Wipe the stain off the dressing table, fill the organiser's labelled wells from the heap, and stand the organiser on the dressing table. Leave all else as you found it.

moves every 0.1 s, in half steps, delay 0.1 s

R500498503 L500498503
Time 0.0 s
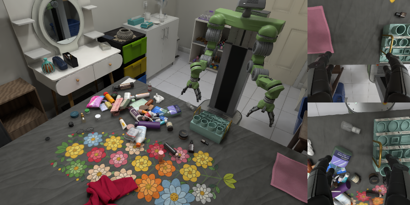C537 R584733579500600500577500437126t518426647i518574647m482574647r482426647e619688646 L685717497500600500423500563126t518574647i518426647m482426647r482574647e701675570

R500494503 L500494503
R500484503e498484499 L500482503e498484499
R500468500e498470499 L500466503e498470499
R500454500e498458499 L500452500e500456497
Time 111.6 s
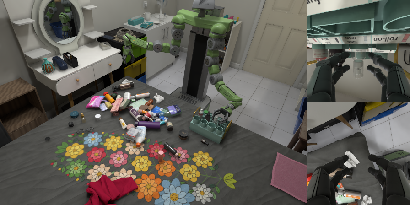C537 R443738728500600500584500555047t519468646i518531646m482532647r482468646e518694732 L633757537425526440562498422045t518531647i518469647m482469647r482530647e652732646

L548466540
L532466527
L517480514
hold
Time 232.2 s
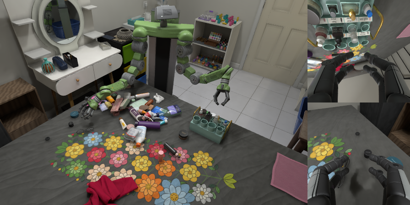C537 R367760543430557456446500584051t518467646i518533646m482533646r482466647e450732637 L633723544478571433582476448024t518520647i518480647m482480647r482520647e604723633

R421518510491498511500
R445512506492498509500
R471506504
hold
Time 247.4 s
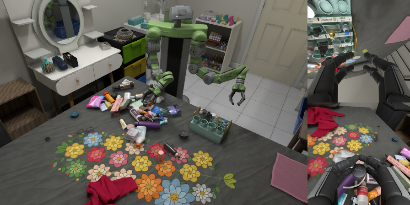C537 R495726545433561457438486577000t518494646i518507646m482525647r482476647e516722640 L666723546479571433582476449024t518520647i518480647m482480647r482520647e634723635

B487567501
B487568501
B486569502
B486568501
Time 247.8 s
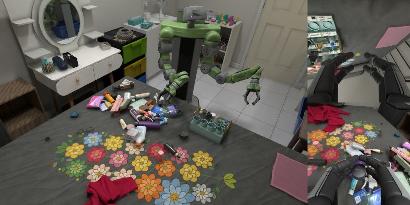C537 R524726547433561457438486577000t518494646i518507646m482525647r482476647e545722641 L695723549479571433582476449024t518520647i518480647m482480647r482520647e662723637

B487566501
B488562501
B489557501
B490552501
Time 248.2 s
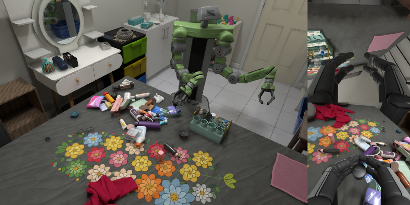C537 R553726549433560456437486577000t518494646i518507646m482525647r482476647e573722643 L723723551479571432583476449024t518520647i518480647m482480647r482520647e690723639

B491546501
B492539501
B494531500
B496523500
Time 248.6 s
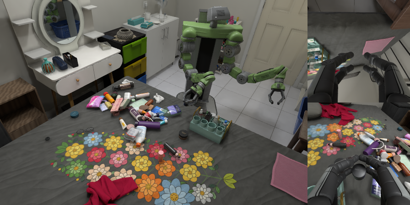C537 R572726550433560456437486577000t518494646i518507646m482525647r482476647e593722645 L742723553479571432583476449024t518520647i518480647m482480647r482520647e710723641

B498514500
hold
hold
hold
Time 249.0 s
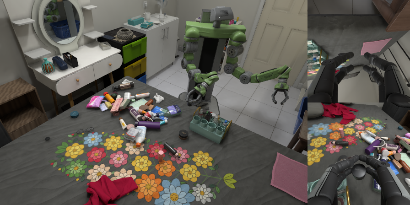C537 R577726550434560456437486577000t518494646i518507646m482525647r482476647e600722645 L747723553479571432583476449024t518520647i518480647m482480647r482520647e717723641

hold
hold
hold
hold
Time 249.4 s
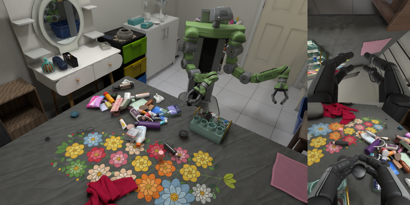C537 R576726550434560456437486576000t518494646i518507646m482525647r482476647e600722645 L747723553479571432583476449024t518520647i518480647m482480647r482520647e717723641

hold
hold
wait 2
R512500510
R532504521
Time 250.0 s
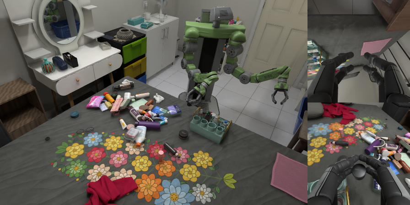C537 R576726550434561456437486577000t518494646i518507646m482525647r482476647e600722645 L747723553479571432583476449024t518520647i518480647m482480647r482520647e717723641

R557508532
R575512539498502499500
R588520542
R593526538500502497500
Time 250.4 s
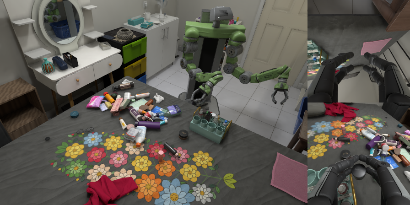C537 R589728557434560456437487577000t518494646i518507646m482525647r482476647e603722649 L747723553479571432583476449024t518520647i518480647m482480647r482520647e717723641

R595532533500502497500
R595538527497504497500
R594544521496504499500
R592548517496502499500
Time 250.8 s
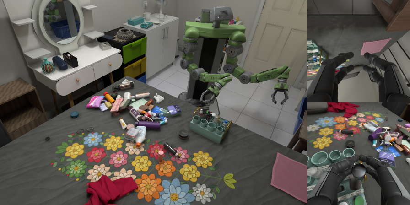C537 R610736563433560456439489578000t518494646i518507646m482525647r482476647e610723651 L747723553479571432583476449024t518520647i518480647m482480647r482520647e717723641

R589552509494500501500
R583556504493500499500
R579558498492500501500
R575560495490500502500
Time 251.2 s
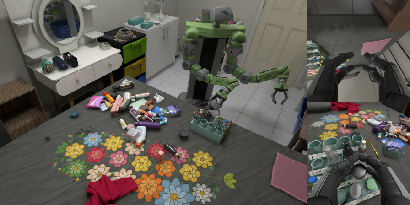C537 R628747564432558454440492579000t518494646i518507646m482525647r482476647e619724650 L747723553479571432583476449024t518520647i518480647m482480647r482520647e717723641

R572560492489498501500
R567558491487496500500
R559556492489496501500
R548552493489496501500
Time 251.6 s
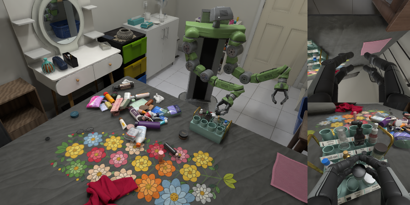C537 R644761562431552449439497580000t518494646i518507646m482525647r482476647e631725646 L747723553479571432583476449024t518520647i518480647m482480647r482520647e717723641

R529544496
R511534499
R500520500
hold
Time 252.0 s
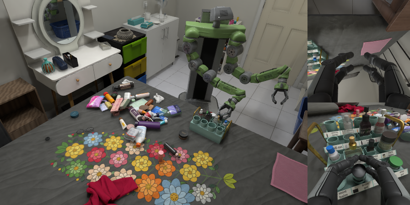C537 R649768561431550447439500579000t518494646i518507646m482525647r482476647e635724645 L747723553479571432583476449024t518520647i518480647m482480647r482520647e717723641

hold
R499498502500498500500
hold
hold
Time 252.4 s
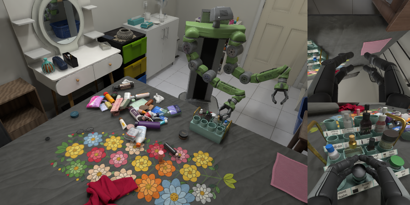C537 R648769561432550446438500578000t518494646i518507646m482525647r482476647e634725645 L747723553479571432583476449024t518520647i518480647m482480647r482520647e717723641

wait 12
R499500502
R497504500498500499500
R497510500
R496514502
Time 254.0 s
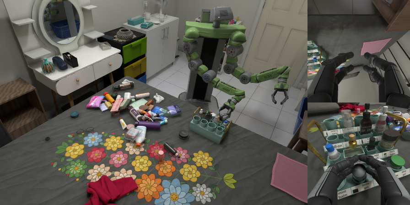C537 R648770561432550446438500578000t518494646i518507646m482525647r482476647e634725645 L747723553479571432583476449024t518520647i518480647m482480647r482520647e717723641

R499516502
R499516502
R499510502
R497504503501500498500
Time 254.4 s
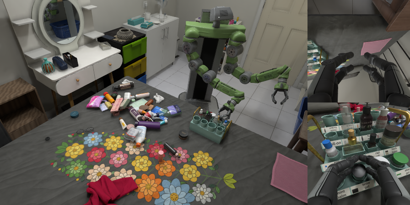C537 R648774561432550446438500578000t518494646i518507646m482525647r482476647e634726645 L747723553479571432583476449024t518520647i518480647m482480647r482520647e717723641

R499498502
hold
hold
hold
hold
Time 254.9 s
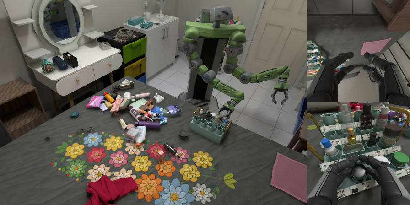C537 R648774561432550446438500578000t518494646i518507646m482525647r482476647e634726645 L747723553479571432583476449024t518520647i518480647m482480647r482520647e717723641

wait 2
Rt500497500i500502500m500497499r500503499
Rt500486501i500512501m500501500r500499500
Rt500479501i500520501m500504500r500496500
Rt500481501i500519501m500504500r500495500
Rt500489500
